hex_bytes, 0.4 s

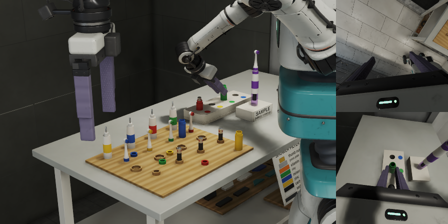R 185 692 2012, 54 71 46, 65 0 -76, 23. L -135 377 954, 0 100 0, 17 0 99, 128. Base. Camera 769, -1 36 93, 100 2 0

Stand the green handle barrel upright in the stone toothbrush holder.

7AA80385B800800800FF0800800800800800800000800800800
